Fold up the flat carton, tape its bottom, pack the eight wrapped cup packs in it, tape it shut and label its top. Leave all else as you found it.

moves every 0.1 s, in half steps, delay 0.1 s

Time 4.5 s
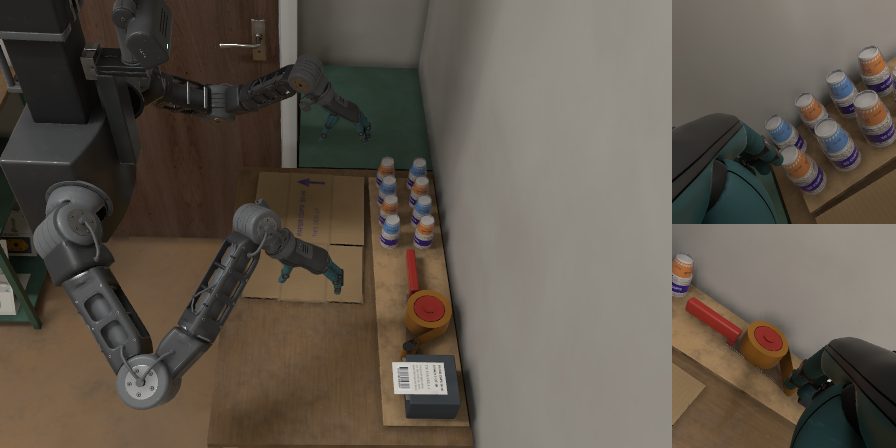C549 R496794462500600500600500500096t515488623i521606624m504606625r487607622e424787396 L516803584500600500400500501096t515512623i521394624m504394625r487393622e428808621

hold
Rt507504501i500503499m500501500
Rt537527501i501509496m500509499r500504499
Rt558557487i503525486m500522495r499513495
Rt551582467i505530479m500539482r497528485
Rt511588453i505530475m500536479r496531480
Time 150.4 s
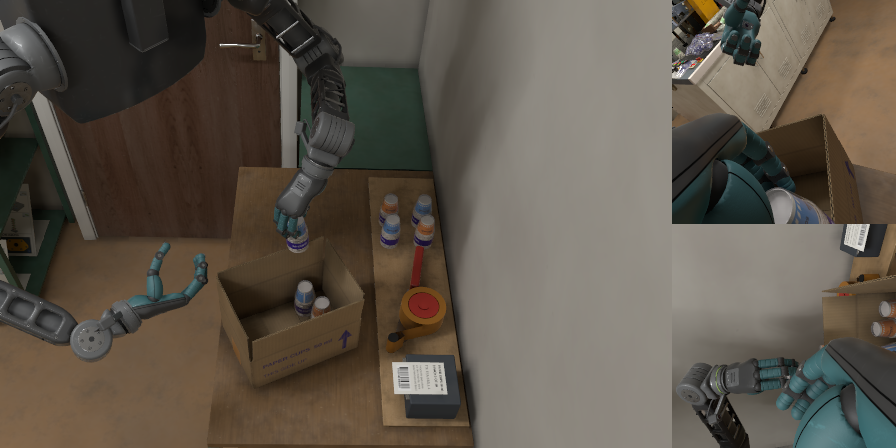C549 R436752444523455586589546500052t515513624i521581626m504581625r488581622e325725427 L485770479503599511567490574035t515479624i522430626m504428625r487436622e497735577

hold
L498502500
hold
hold
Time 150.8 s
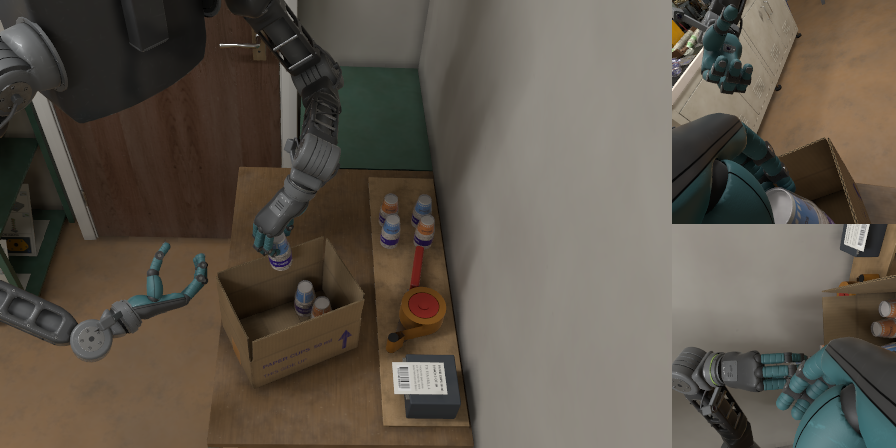C549 R436752444523455586589546500052t515513624i521581626m504581625r488581622e325725427 L478770469505599511577489563035t515479624i522430626m504428625r487436622e497738564

hold
L505542497
L505586493
L503620496
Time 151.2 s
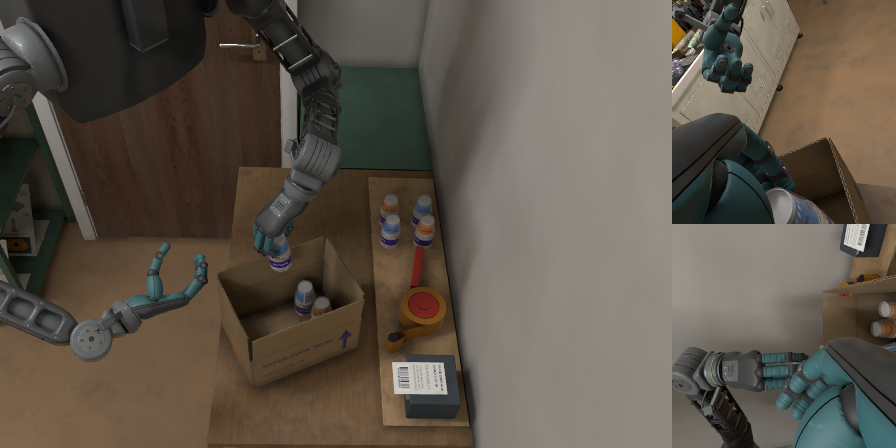C549 R436752444523455586589546500052t515513624i521581626m504581625r488581622e325725427 L478772469505599511576489564035t515479624i522430626m504428625r487436622e497738564

L502630500
L502636502
L500636502
L498634500
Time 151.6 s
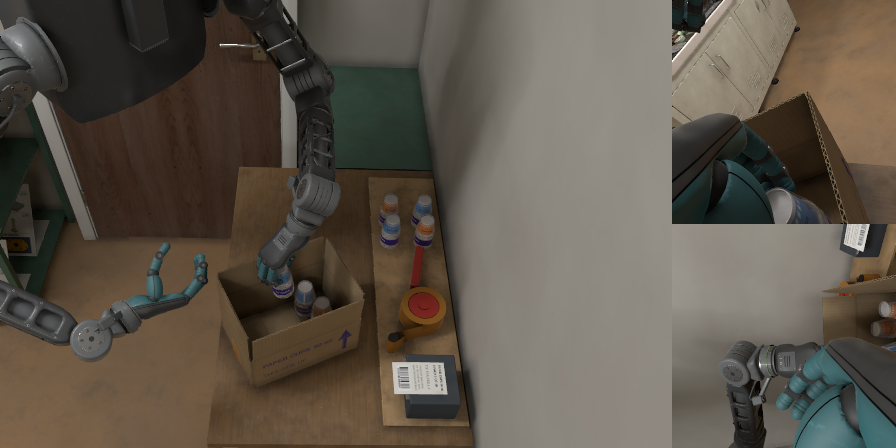C549 R436752444523455586589546500052t515513624i521581626m504581625r488581622e325725427 L479798468504599511576489564035t515479624i522430626m504428625r487436622e492741565

L500626500
L500594502
L500558502
L500530500
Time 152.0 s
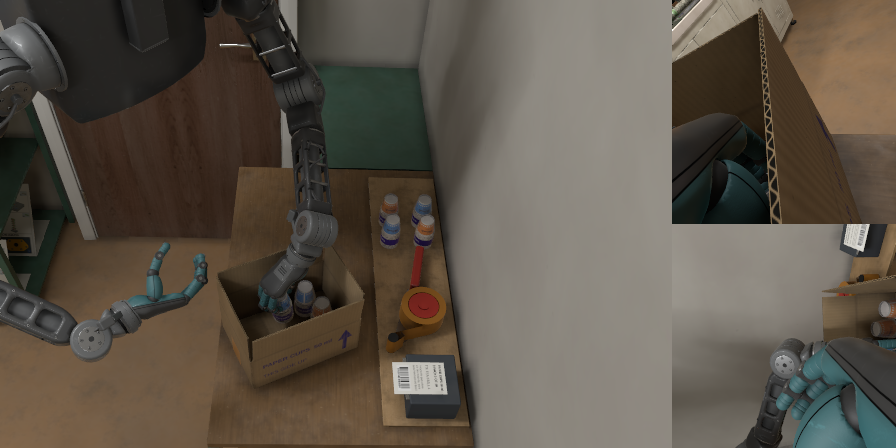C549 R436752444523455586589546500052t515513624i521581626m504581625r488581622e325725427 L478823468504599511576489564035t515479624i522430626m504428625r487436622e486744560

L500516500t501491499i500506499m500503500
Lt500497500i500502500m500501500
Lt500501500i500498500m500498500r500499500
Lt500502500i500496500m500496500r500496500
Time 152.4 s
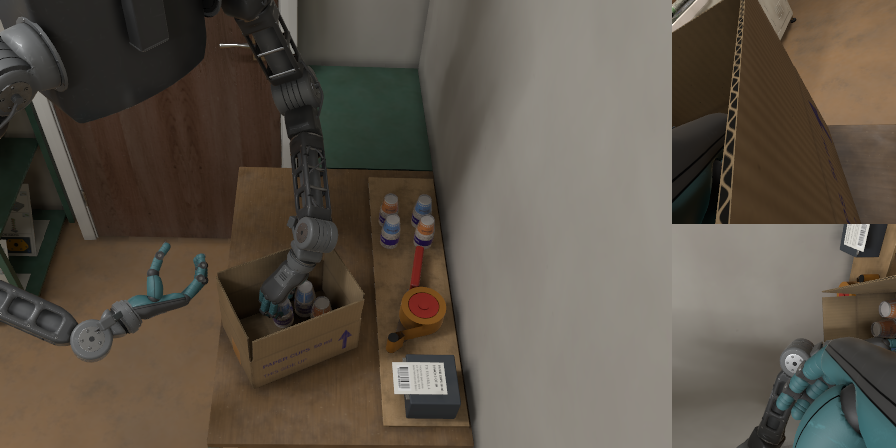C549 R436752444523455586589546500052t515513624i521581626m504581625r488581622e325725427 L479826468505599511576489564036t515481625i522431626m504428626r487436622e486744559

L498502500t500504500i500494500m500494500r500494500
Lt500505500i500491500m500494500r500486500
Lt500503500i499494500m500497500r500489500
Lt500501500
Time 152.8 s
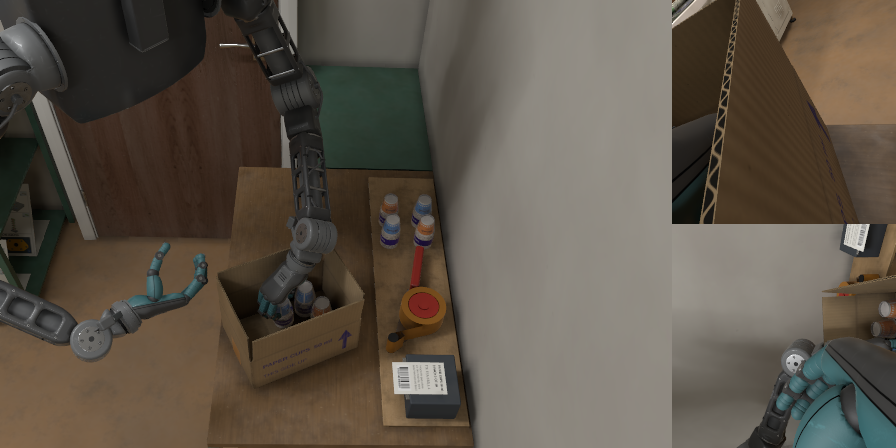C549 R436752444523455586589546500052t515513624i521581626m504581625r488581622e325725427 L478827468505599511576489564046t515485625i522424626m504422625r487429622e485744559

Lt500499500i499500500
L500494500
L500466500
L500432500
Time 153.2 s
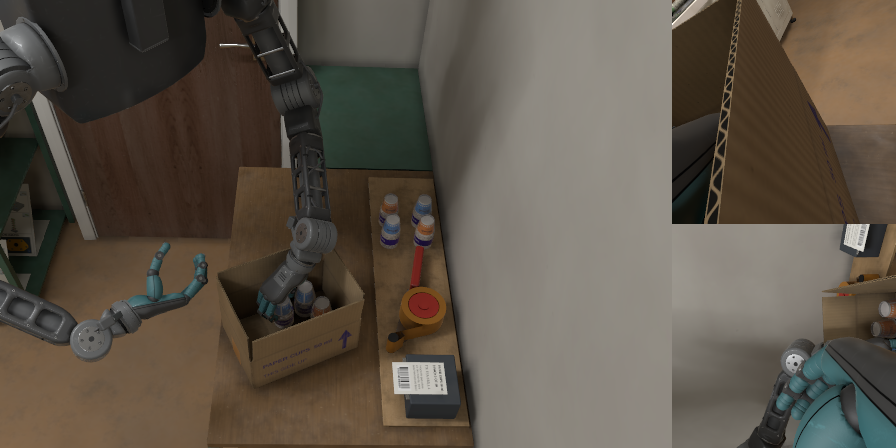C549 R436752444523455586589546500052t515513624i521581626m504581625r488581622e325725427 L478826468505599511576489564049t515485625i521421626m504421625r487421622e486744559

L502398500e516490529
L504376501
L511368510500496500500
L523370522500492500500t500504500i500496500m500496500r500496500
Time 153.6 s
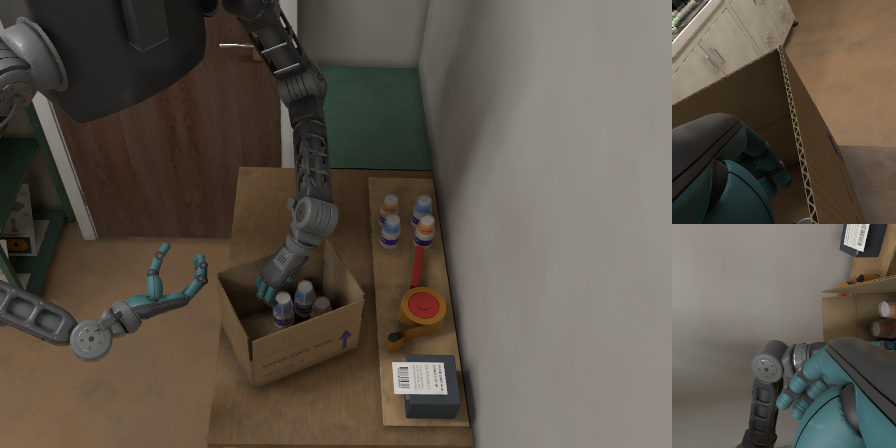C549 R436752444523455586589546500052t515513624i521581626m504581625r488581622e325725427 L478808468505599511576489564048t515485625i521422626m504421625r487421622e489742564

L542384543500482500500
L560402557500472500500
L580440576498460500500m500499500
L595474587496452499500e501458607
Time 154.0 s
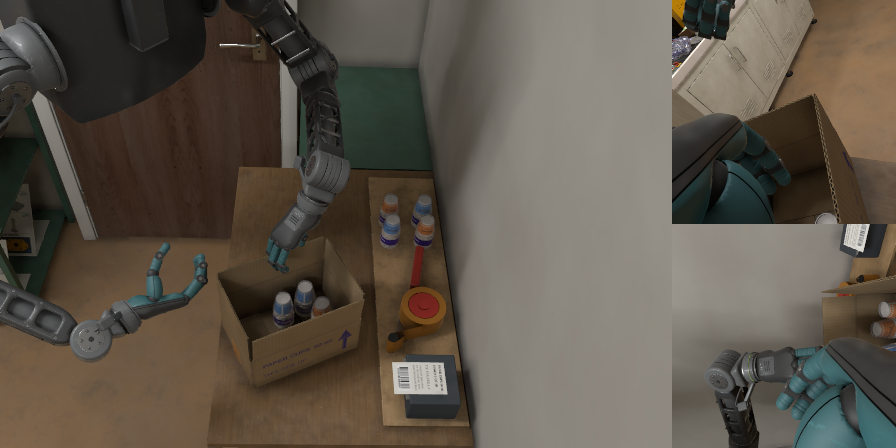C549 R436752444523455586589546500052t515513624i521581626m504581625r488581622e325725427 L486784476504599510568490572055t515488625i521418626m504418625r487418622e496737575

L604496594496448499500e490454610
L606502594496446499500
L606504592496446497500
L604502592496446497500
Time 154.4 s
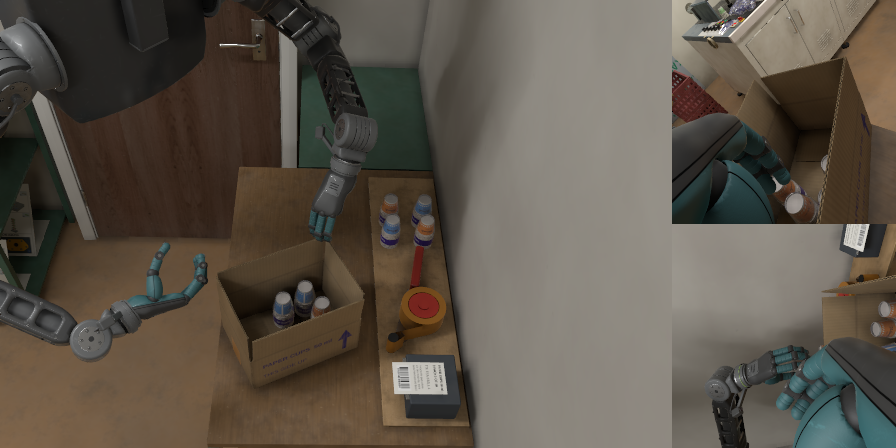C549 R436752444523455586589546500052t515513624i521581626m504581625r488581622e325725427 L506781493501600508539492592056t515489625i521418626m504417625r487418622e495727597

L602502592496446497500e474452571
L602502594496444497500
L602504592496444497500
L604504592497446495500
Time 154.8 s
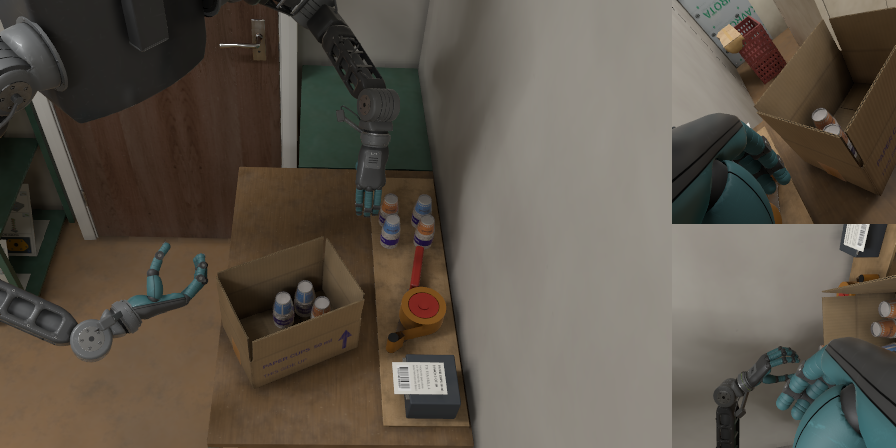C549 R436752444523455586589546500052t515513624i521581626m504581625r488581622e325725427 L527781512499600505501495600056t515489625i521418626m504417625r487418622e490717612

L604504592497446495500
L600506591496446497500
L596524589496446497500
L591548582496448497500
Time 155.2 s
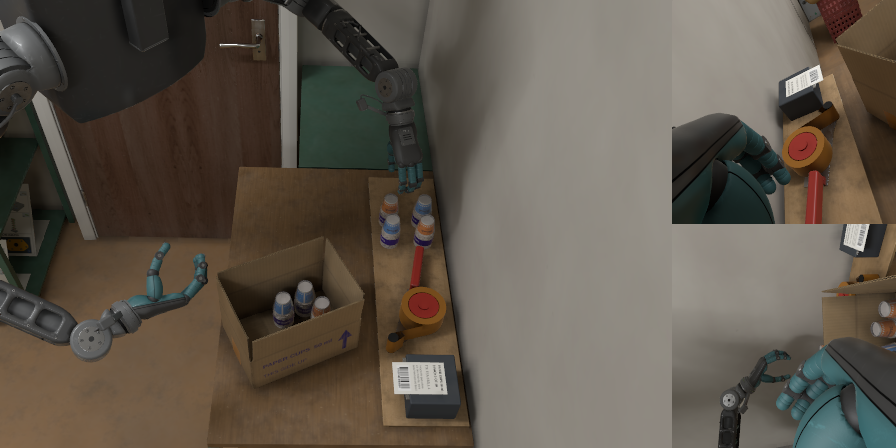C549 R436752444523455586589546500052t515513624i521581626m504581625r488581622e325725427 L549782530499600502463498593056t515489625i521418626m504417625r487418622e484714618

L575582568498452498500
L559606553500458498500
L545622541500464498500
L536620531500470498500
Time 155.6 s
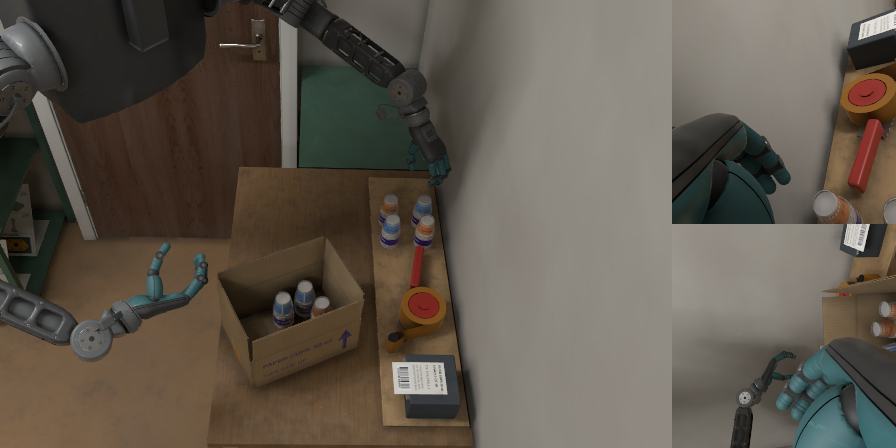C549 R436752444523455586589546500052t515513624i521581626m504581625r488581622e325725427 L565797544499600500434500575056t515489625i521418626m504417625r487418622e481722614

L520580517502482498500
L506534503
hold
hold
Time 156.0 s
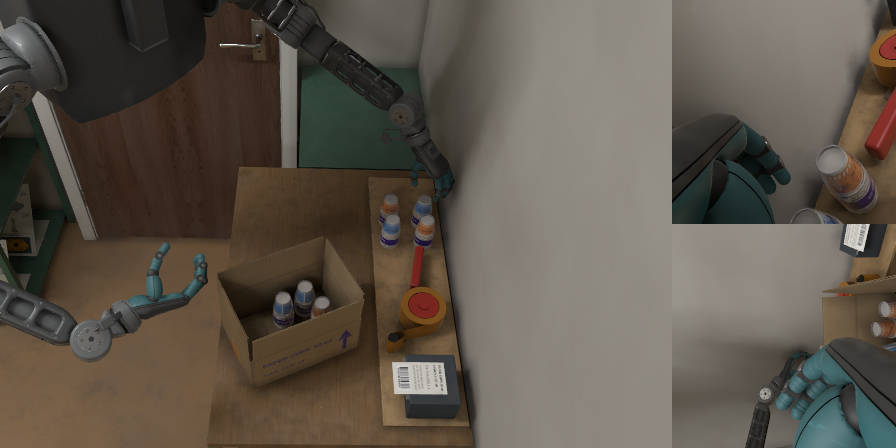C549 R436752444523455586589546500052t515513624i521581626m504581625r488581622e325725427 L570813548500600500424500565056t515489625i521418626m504417625r487418622e480729606

hold
hold
L500500498
hold
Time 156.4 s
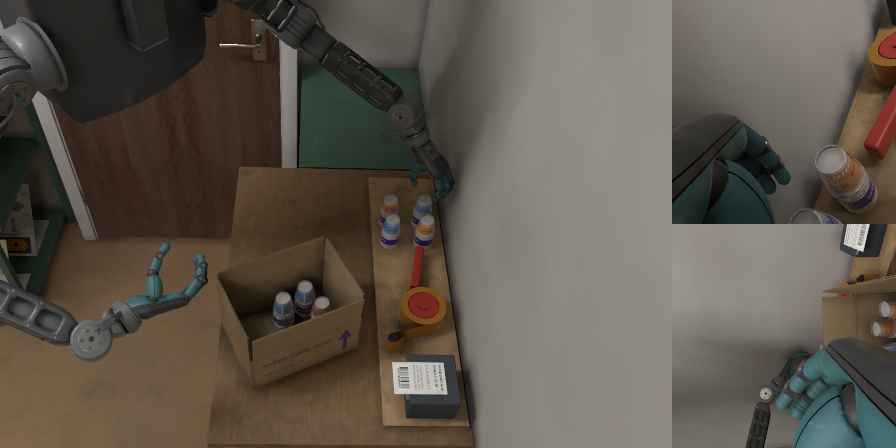C549 R436752444523455586589546500052t515513624i521581626m504581625r488581622e325725427 L570813548500600500424500565056t515489625i521418626m504417625r487418622e480729606

hold
hold
L500524498
L500548498e504520474
L498562498e505522466
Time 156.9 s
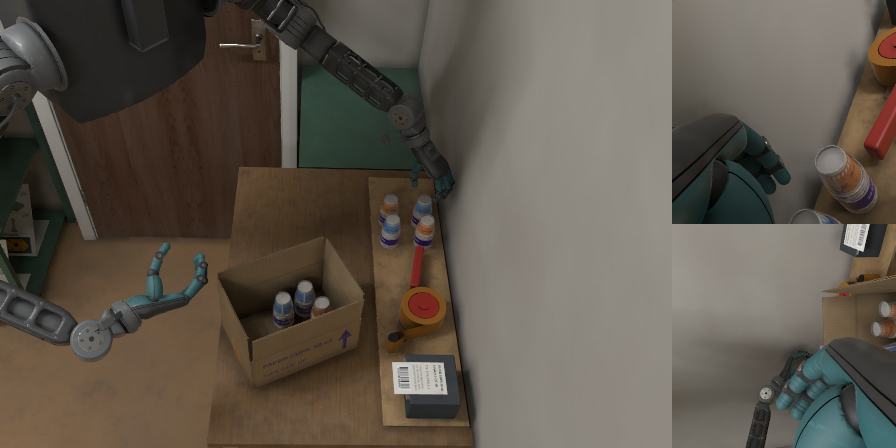C549 R436752444523455586589546500052t515513624i521581626m504581625r488581622e325725427 L570814548500600500424500565056t515489625i521418626m504417625r487418622e481730605

L500556498t500494500i500505500m500506500r500506500e507518469
L500538500500500500500t500488500i500511500m500512500r500512500
L500520500t500488500i500512500m500512500r500512500
Lt500489500i500512500m500512500r500511500
